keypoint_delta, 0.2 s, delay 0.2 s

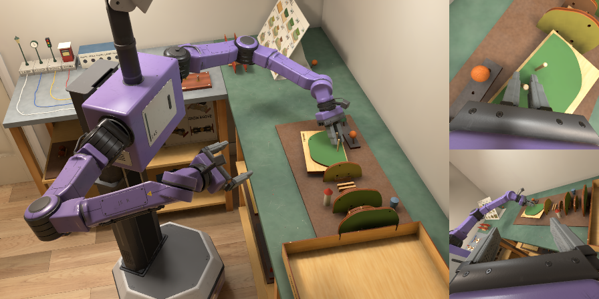R -22 828 876, 63 31 71, 59 40 -70, 94. L 356 1144 1298, 27 82 -51, -86 -3 -51, 19. Base. Camera 2053, -4 67 74, 100 6 0

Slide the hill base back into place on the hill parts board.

R500500500 L493492504518502512485501493 B500500500
